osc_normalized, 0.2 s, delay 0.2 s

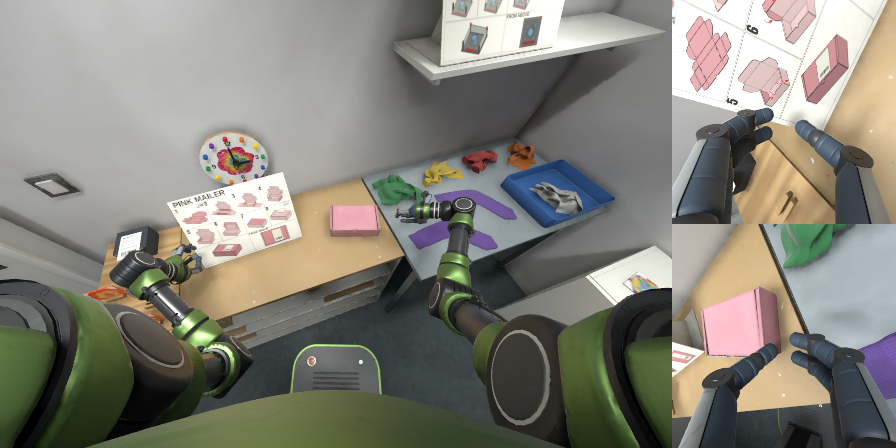R 649 -263 922, 37 45 -82, 2 -88 -47, 13, tips 0 -16 146, 12 15 147, -12 15 147. L 456 526 938, 76 13 -64, -51 -50 -70, 24, tips 0 21 145, 12 -20 146, -12 -20 146. Base. Camera 104 1 1686, 55 1 -83, 1 -100 0

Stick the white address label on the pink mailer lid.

[0.000, 0.002, 0.000, 0.000, 0.000, 0.000, 0.79, 0.000, 0.000, 0.000, 0.000, 0.000, 0.000, 0.000, 0.000, 0.000, -0.088, 0.277, 0.013, 0.083, 0.002, -0.037, 0.62, 0.000, 0.000, 0.000, 0.000, 0.000, 0.000, 0.000, 0.000, 0.000, 0.000, 0.000, 0.000]
